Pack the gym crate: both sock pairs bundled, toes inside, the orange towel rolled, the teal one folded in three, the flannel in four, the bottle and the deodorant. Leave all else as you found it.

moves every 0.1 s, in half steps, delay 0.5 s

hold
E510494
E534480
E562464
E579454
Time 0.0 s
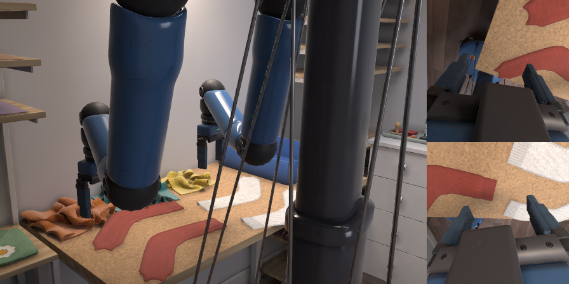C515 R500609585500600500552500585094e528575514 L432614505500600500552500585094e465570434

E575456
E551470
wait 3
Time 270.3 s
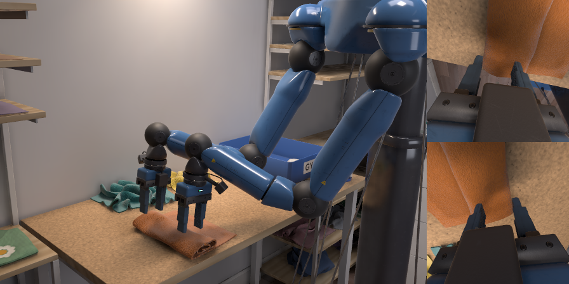C515 R455639559491599491430488430048e532605588 L486639529491599492570512570051e563608510

R512516512500500502540 L514516514498500502500
R509520509500500500535 L511518510498500502506
R503520505 L505520505
R502524500 L502524502
R502528500 L500526500
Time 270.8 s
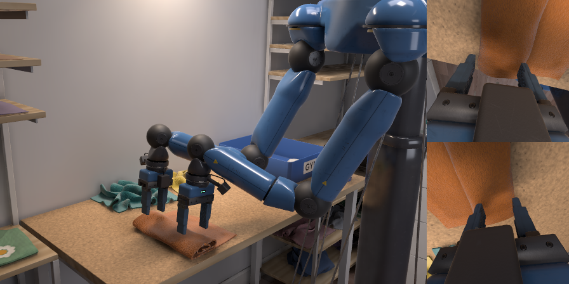C515 R457641561491599491430487430052e534606589 L488641532491599491570513571081e564608510

R500528500 L500526500
R500522500 L500522500
R498516498 L500518498502500498500
R495510493502500498500 L495512493505500497500
R491506491505500495500 L490506488505500497500
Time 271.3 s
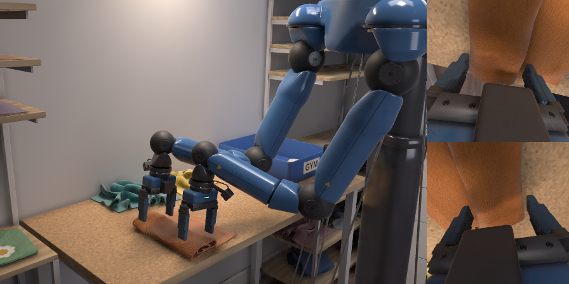C515 R458647563491599491430487430094e537608591 L490647534491599489570514571094e567609511

R486504486505500495500 L484504483505500495500
R482506483505500495500 L479504481505500495500
R482504483505500495500 L479504481507500495500
R484502483505500495500 L483504481505500495500
R486502484505500497500 L483502481505500497500
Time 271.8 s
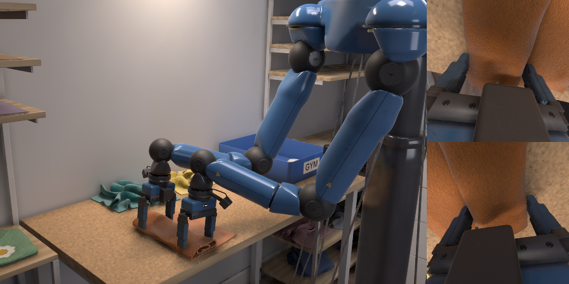C515 R457652562492599492430489430094e538608591 L489652533492599491570511571094e567610510

R486502486504500499500 L483502481503500496500
R484502485505500497500 L483502481503500496500
R486502486 L484502485
R488500488502500498500 L488502488502500498500
R491500491 L489500490502500498500
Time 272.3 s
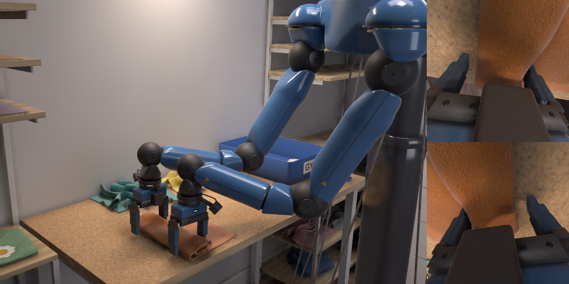C515 R453653557497600497429496429094e530604586 L484653528497600496570504571094e562608508

L495500493
L498500498
hold
hold
R502492502 L504492503500502500500
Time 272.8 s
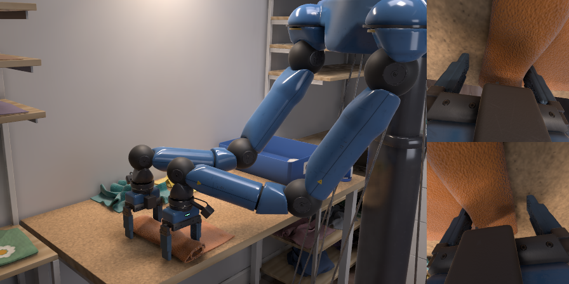C515 R449654554500600500429500429094e524599583 L480654524500600499570500571094e558606507

R505482505500500498495 L505480505500502500495
R505468505498500500500 L503466505500500502500
R502458502496500501481 L502458502497500504481
R498460498495498503500 L498462498495500505500
R493470493495498505475 L495470493495500505460
R486484486495500505500 L486482486495500503468
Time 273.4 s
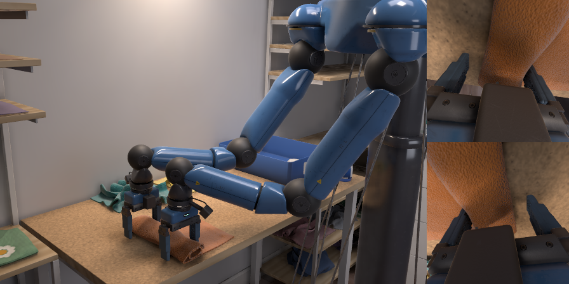C515 R449653554500600500429500429094e524599582 L480653523500600500571500571094e557605507

R481494479497500504485 L479494481495500503478
R483514481498500502500 L483514481
R488528488 L490530488
R495530495 L495532493
R498522498 L498524498
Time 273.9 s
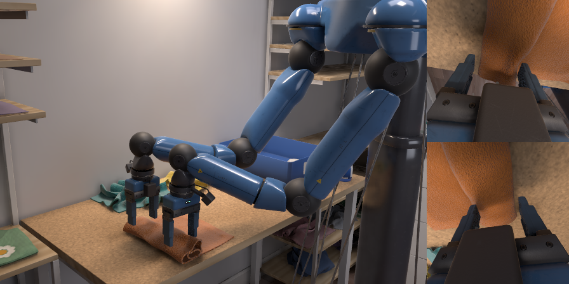C515 R449644554498600497430496429061e524599583 L480644523497600497571504571068e557605507

R500512500
hold
L500502500
hold
R502500502 L502502502
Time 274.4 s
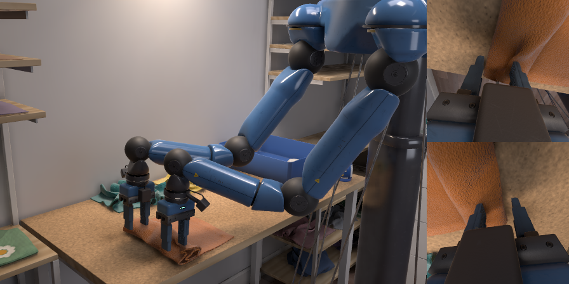C515 R445648550496600495430494429046e522597582 L476648519495600495571507571046e555605506

R505500505 L505500505
R509500507 L509500507
R512500512 L514500512
R514500514 L518502517
R518500517 L519502519
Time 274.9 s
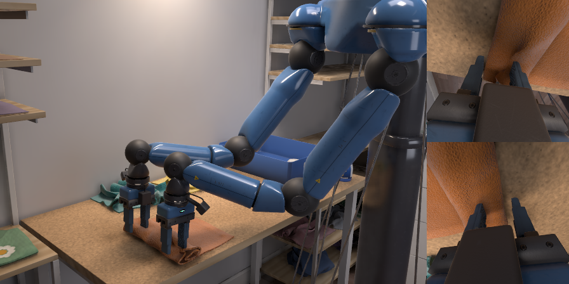C515 R445649550496600495430493429046e522597582 L476649519495600495570507571046e556605506

R518500517 L519500521
R518500517 L519500519
R518500517 L517500519
R518500517 L517498519500500502497
R517500519 L519500519500500500496
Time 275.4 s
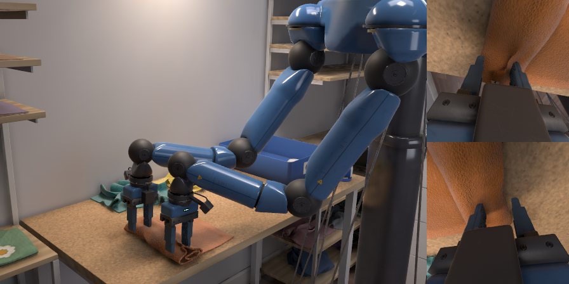C515 R448650552496600495430493429046e525600583 L479650522495600495570507571046e558606507

R516500517500502502500 L519500519500500500490
R516500517 L517500519500500500505
R518500517 L518500517500500500509
R518500517 L520500517
R512500512 L516500515
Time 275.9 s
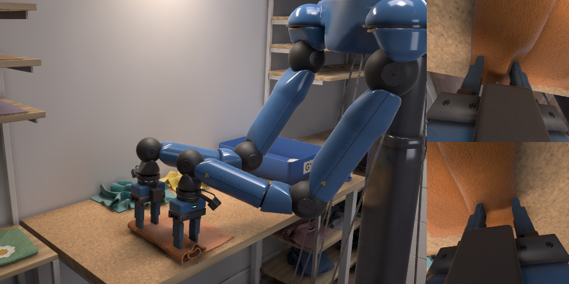C515 R452650557496600495430493429046e530603586 L484650527495600495570507571046e562608508

R509500509 L511500510
R505500505
L502500502
hold
R500498500
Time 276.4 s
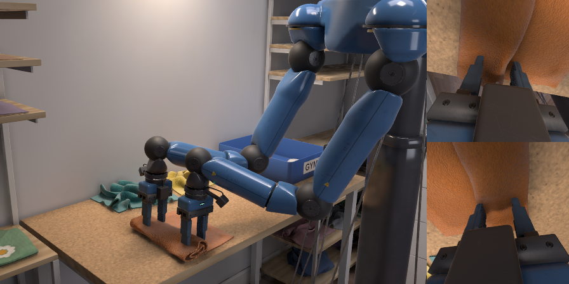C515 R457650562495600495429492430046e535607589 L489650532495600495571508571047e565609509

hold
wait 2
R503500505502500500500 L503498505
R509500509502500498500 L507498507502500498500
R516500515 L512500512
R519500519502500498500 L516500515502500498500
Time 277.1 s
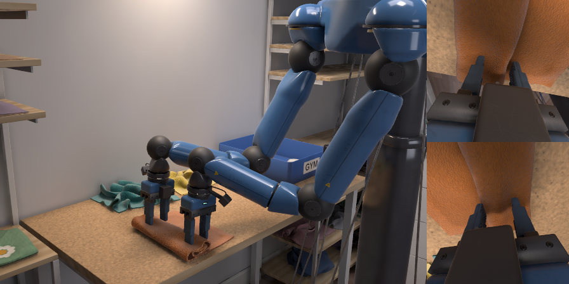C515 R458650563495600495429493430046e536607590 L490650534495600495570507571046e566609510

R521500519503500496500 L518500517502500498500
R521500519 L518500517503500496500
R521502519502500498500 L520500517
R519500519502498498500 L519500519502500498500
R519500521503498496500 L517500519502500498500
R521500521503500496500 L517498519502500498500
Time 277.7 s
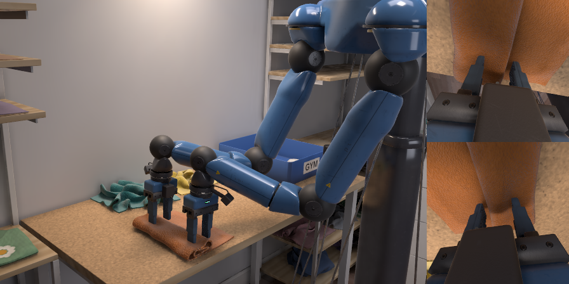C515 R461650566496600496429494430046e538609591 L493650536496600496571506571046e567610510

R521500519 L519498519502500498500
R519500519502500498500 L521500519502500498500
R519500519 L521502519502500498500
R519500519502500498500 L519502519
R516500517 L516500517500500498500
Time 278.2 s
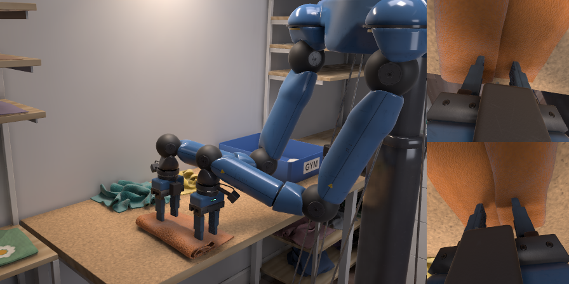C515 R467650571498600498430497429046e542610593 L497650541498600498571503571045e570611511

R510500512 L512500512
R505500505
L502500502
L500498500
hold
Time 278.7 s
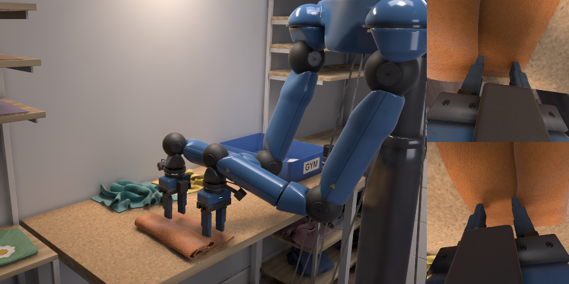C515 R472650577500600500430500429046e547612595 L503650546499600500571501571045e572611511

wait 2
R500506500 L500506500502500500500
R500512500 L498512500
R498516498 L497516495500500498500
R497516495 L493516493
R489510490 L488512488
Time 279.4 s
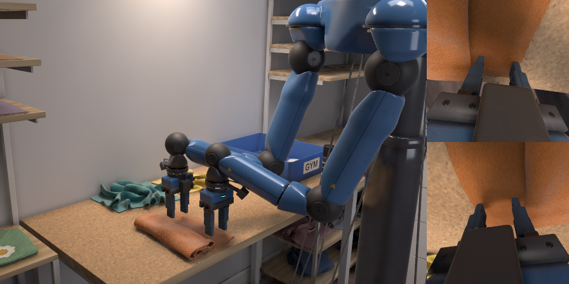C515 R473650578500600500430500429046e548613596 L504650548500600500571500571045e573611512

R484504483 L484506483
R483500481 L482502483
R482500483 L482498483
R482500483 L483498481
R483498481 L483500481
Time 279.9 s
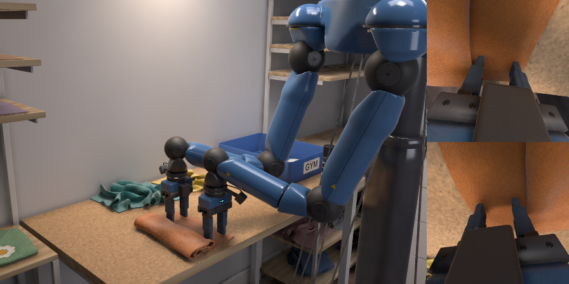C515 R473654577500600500430500429046e549613596 L503653547500600500571499571045e573611511

R483498481 L482500483
R481500481 L482500483
R480500483 L483500481
R482500483 L483500481
R483498481 L483498481
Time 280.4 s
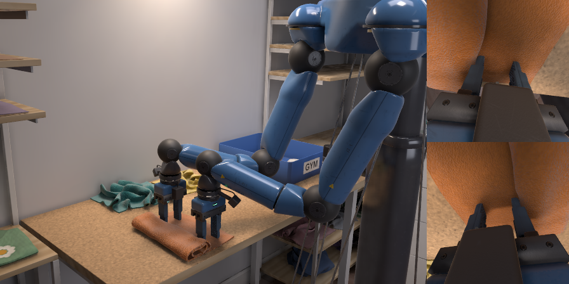C515 R468654573500600500430500429046e544611594 L498654542501600501571499571045e570611510

R483498481 L483498481
R482500483 L482500483
R484500483 L482500483
R486498486 L486500486
R489500490 L491500491
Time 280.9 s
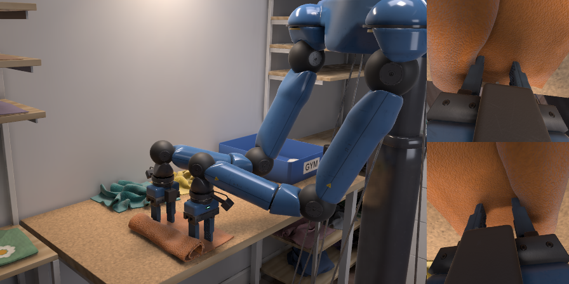C515 R463654568500600500430500429046e539609591 L493654537501600501571499571045e567610510

R495500495 L495500495
hold
hold
hold
R504498501504502503500 L504498501503500505500
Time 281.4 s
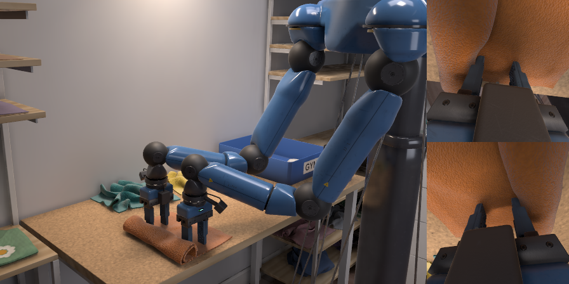C515 R459654563500600500430500429046e534606588 L489654533501600501571499571045e564609509

R508496501509502507500 L508496503509500509500
R510492502514500512500 L509492505512500512500
R512488504516500517500 L509488505516500517500
R508482503516500515500 L505482505516500515500
R504474503515500510504 L501474504515500510504
R500460502510500503500 L500460502510500503500
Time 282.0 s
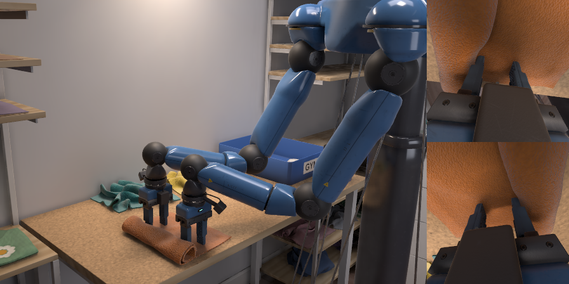C515 R458654563499600501429500429046e534606588 L489654532499600501571500571045e565609508

R498450500507500497509 L498450498506500499510
R489450490509500491500 L489448490509500493500
R481460481512500488503 L481458481512500488504
R472474471512500488500 L472474471512500486500
R469486467510500489500 L469488467510500487500
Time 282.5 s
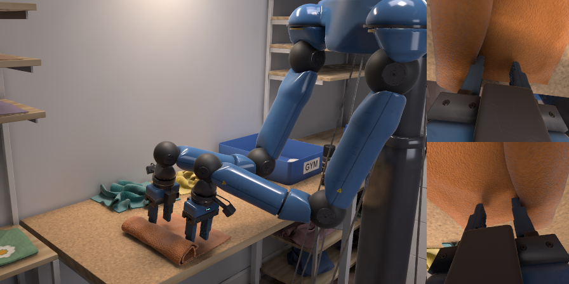C515 R460649563487598515429501430046e539608587 L491649534487598515571499571045e573612505

R467494467510500489500 L467496467509500491500
R467498467509500491500 L467498467509500491500
R465498464507500493500 L465498464509500491500
R465498464507500493500 L465498464507500493500
R470498469507500495500 L470500471505500495500
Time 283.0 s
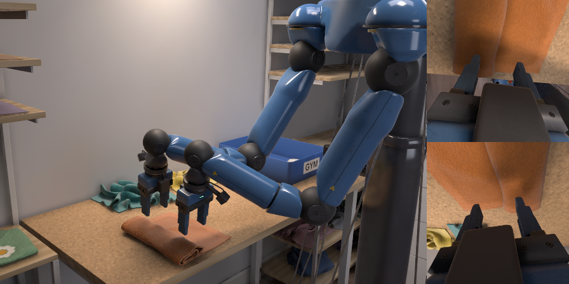C515 R457638560494597524430513430058e529602580 L487638530494597524570487570059e564609503

R479500479505500497500 L477500478505500495500
R489500490
L498498498
R502498500500500500500
hold
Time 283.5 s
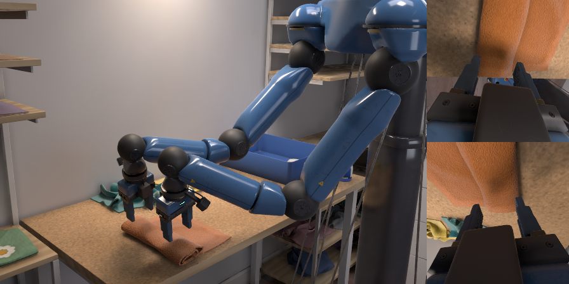C515 R447638550503595532431525432058e515587570 L477638520502595532569475568059e553604499

hold
hold
hold
R500500500
hold
